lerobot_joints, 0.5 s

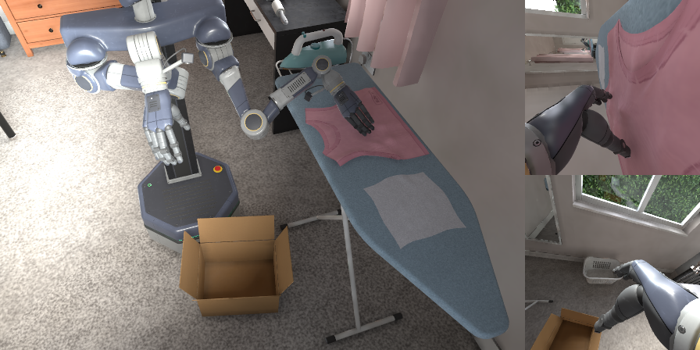R joints -52 100 38 65 -66 -100 22, 574 18 1133, 13 30 -95, 93 -37 1, 96, tips 15 -12 123, 21 106 124, 4 106 125, -13 107 122, -28 104 102. L joints 18 65 65 95 -7 -89 -120, 429 642 904, 25 70 -67, -96 27 -7, 96, tips 15 12 123, 21 -106 124, 4 -106 125, -13 -107 122, -28 -104 102. Torso joints 432. Camera 1286 5 1821, -61 19 -77, 30 95 0
{"right_j1.pos": -52.0, "right_j2.pos": 99.7, "right_j3.pos": 37.9, "right_j4.pos": 64.9, "right_j5.pos": -66.0, "right_j6.pos": -99.6, "right_j7.pos": 22.3, "right_grip.pos": 100, "right_thumb_x.pos": 14.9, "right_thumb_y.pos": -12.0, "right_thumb_z.pos": 123.1, "right_index_x.pos": 21.1, "right_index_y.pos": 105.6, "right_index_z.pos": 124.2, "right_middle_x.pos": 3.9, "right_middle_y.pos": 106.3, "right_middle_z.pos": 125.3, "right_ring_x.pos": -12.6, "right_ring_y.pos": 106.7, "right_ring_z.pos": 121.6, "right_little_x.pos": -28.1, "right_little_y.pos": 104.3, "right_little_z.pos": 102.2, "left_j1.pos": 18.0, "left_j2.pos": 64.7, "left_j3.pos": 65.3, "left_j4.pos": 94.9, "left_j5.pos": -7.2, "left_j6.pos": -89.5, "left_j7.pos": -119.6, "left_grip.pos": 100, "left_thumb_x.pos": 15.0, "left_thumb_y.pos": 12.0, "left_thumb_z.pos": 123.1, "left_index_x.pos": 21.1, "left_index_y.pos": -105.7, "left_index_z.pos": 124.2, "left_middle_x.pos": 4.0, "left_middle_y.pos": -106.2, "left_middle_z.pos": 125.3, "left_ring_x.pos": -12.6, "left_ring_y.pos": -106.9, "left_ring_z.pos": 121.5, "left_little_x.pos": -28.2, "left_little_y.pos": -104.4, "left_little_z.pos": 102.2, "t1.pos": 431.5}

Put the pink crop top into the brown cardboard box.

{"right_j1.pos": -52.0, "right_j2.pos": 99.7, "right_j3.pos": 37.9, "right_j4.pos": 64.8, "right_j5.pos": -66.0, "right_j6.pos": -99.6, "right_j7.pos": 22.4, "right_grip.pos": 100, "right_thumb_x.pos": 14.9, "right_thumb_y.pos": -12.0, "right_thumb_z.pos": 123.1, "right_index_x.pos": 21.1, "right_index_y.pos": 105.6, "right_index_z.pos": 124.3, "right_middle_x.pos": 3.9, "right_middle_y.pos": 106.3, "right_middle_z.pos": 125.3, "right_ring_x.pos": -12.6, "right_ring_y.pos": 106.7, "right_ring_z.pos": 121.6, "right_little_x.pos": -28.2, "right_little_y.pos": 104.3, "right_little_z.pos": 102.2, "left_j1.pos": 17.6, "left_j2.pos": 62.9, "left_j3.pos": 66.4, "left_j4.pos": 94.8, "left_j5.pos": -5.7, "left_j6.pos": -88.2, "left_j7.pos": -120.2, "left_grip.pos": 100, "left_thumb_x.pos": 15.0, "left_thumb_y.pos": 12.0, "left_thumb_z.pos": 123.1, "left_index_x.pos": 21.1, "left_index_y.pos": -105.6, "left_index_z.pos": 124.2, "left_middle_x.pos": 4.0, "left_middle_y.pos": -106.2, "left_middle_z.pos": 125.3, "left_ring_x.pos": -12.6, "left_ring_y.pos": -106.9, "left_ring_z.pos": 121.5, "left_little_x.pos": -28.2, "left_little_y.pos": -104.3, "left_little_z.pos": 102.2, "t1.pos": 431.5}
